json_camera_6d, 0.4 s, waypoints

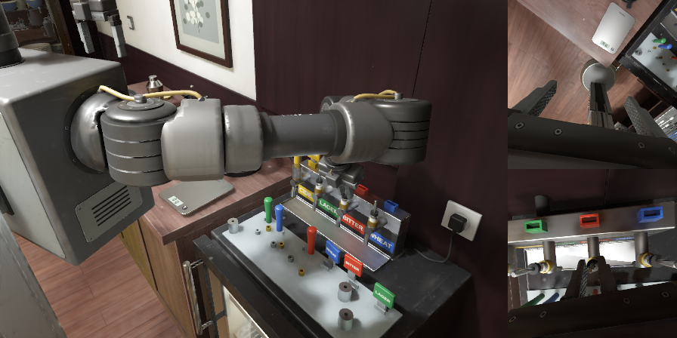R 254 64 993, 31 64 71, 70 35 -62, 18. L -377 -303 910, 4 85 53, 86 23 -45, 110. Base. Camera 766, -4 -85 -53
{"right": {"position": [0.254, 0.064, 0.993], "rotation": [0.643, -0.688, 0.338, 0.701, 0.350, -0.621], "gripper": 0.018}, "left": {"position": [-0.377, -0.303, 0.910], "rotation": [0.501, -0.474, 0.724, 0.864, 0.233, -0.446], "gripper": 0.110}, "base": [0.000, 0.000, 0.000]}

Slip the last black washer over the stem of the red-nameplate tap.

{"right": {"position": [0.254, 0.065, 0.993], "rotation": [0.643, -0.688, 0.337, 0.701, 0.350, -0.621], "gripper": 0.046}, "left": {"position": [-0.377, -0.303, 0.910], "rotation": [0.501, -0.474, 0.724, 0.864, 0.233, -0.446], "gripper": 0.110}, "base": [0.000, 0.000, 0.000]}
